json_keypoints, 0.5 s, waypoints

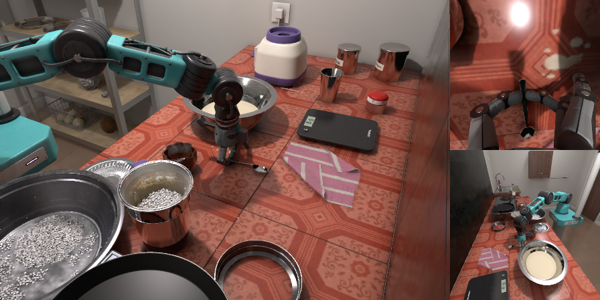R 575 381 6, 0 7 -100, -1 100 7, 3, tips 0 -11 108, 19 74 117, 0 7 109, -19 73 118. Camera 913 -242 571, -39 70 -60, 88 48 -2
{"arm": {"points": [575.3, 372.1, 126.0, 575.4, 369.3, 5.4, 575.2, 392.7, 7.2], "thumb": [0.0, -11.3, 107.5], "index": [19.3, 74.2, 117.4], "middle": [0.0, 7.0, 109.2], "ring": [-19.3, 73.0, 118.3]}}

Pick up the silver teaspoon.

{"arm": {"points": [575.2, 372.1, 147.7, 575.3, 371.0, 27.2, 575.1, 391.0, 28.7], "thumb": [0.0, -9.0, 106.4], "index": [19.3, 69.2, 120.4], "middle": [0.0, 1.4, 106.1], "ring": [-19.3, 69.8, 119.9]}}
